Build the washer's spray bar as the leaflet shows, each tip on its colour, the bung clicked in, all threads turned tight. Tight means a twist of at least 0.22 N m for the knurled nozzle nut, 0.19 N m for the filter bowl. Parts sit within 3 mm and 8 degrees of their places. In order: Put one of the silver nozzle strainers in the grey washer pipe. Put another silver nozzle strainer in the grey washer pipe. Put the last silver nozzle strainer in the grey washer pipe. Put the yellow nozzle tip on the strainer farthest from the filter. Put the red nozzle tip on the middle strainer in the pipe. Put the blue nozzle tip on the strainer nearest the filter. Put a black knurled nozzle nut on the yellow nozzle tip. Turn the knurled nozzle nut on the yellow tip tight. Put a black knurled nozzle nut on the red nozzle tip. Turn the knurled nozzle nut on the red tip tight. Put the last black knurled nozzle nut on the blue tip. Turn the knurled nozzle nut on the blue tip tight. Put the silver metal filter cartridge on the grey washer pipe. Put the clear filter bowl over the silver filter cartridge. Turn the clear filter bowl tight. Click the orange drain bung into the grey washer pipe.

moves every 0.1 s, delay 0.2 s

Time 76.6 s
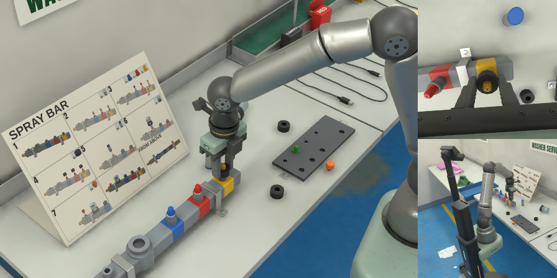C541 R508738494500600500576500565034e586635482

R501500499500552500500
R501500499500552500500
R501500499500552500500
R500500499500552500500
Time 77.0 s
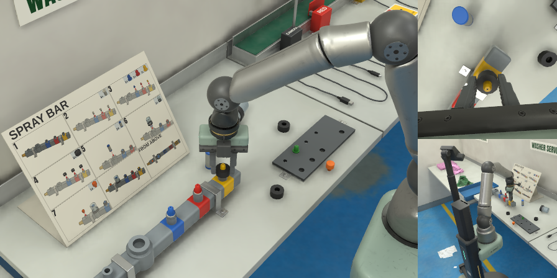C541 R508738494500600500600500499034e586635478

R500500499500553500500
R500500499500553500500
R500500499500552500500
R500500499500546500500
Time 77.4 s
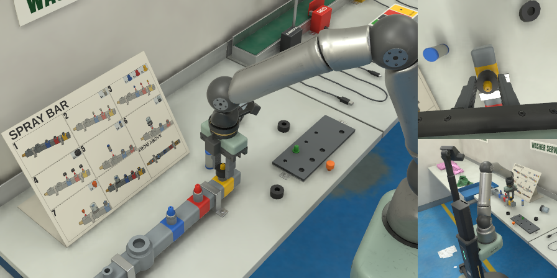C541 R508738494500600500560500420034e585635475

R500500500500537500500
R500500500500526500500
R500500500500515500500
R501500500500509500500
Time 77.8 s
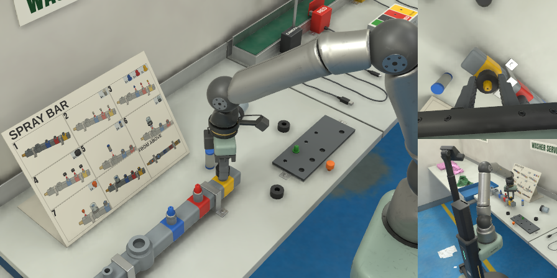C541 R508738494500600500503500400034e584635472

hold
hold
R501500500500502500519
hold
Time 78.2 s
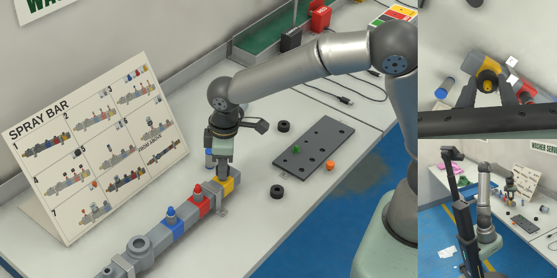C541 R508738494500600500494500400033e584635471

hold
hold
hold
hold
R501485501500498500503
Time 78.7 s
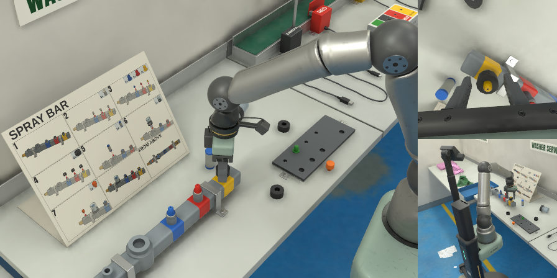C541 R509738494500600500493500400052e584635471

R504472506500492500500
R515474522500475500500
R526484538500458500500
R532494547500450500500
